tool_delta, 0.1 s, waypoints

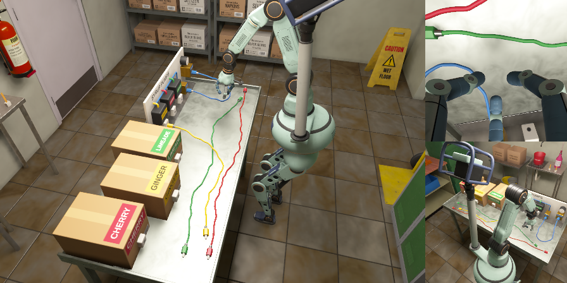R 61 1042 1488, -12 99 5, -86 -8 -51, 34, tips 0 -25 147, 22 12 147, -21 12 146. Base. Camera 1154, 0 69 72, 100 0 0

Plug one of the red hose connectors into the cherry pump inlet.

R476404505504497529499t500500500i500500500m500500500 B501500500
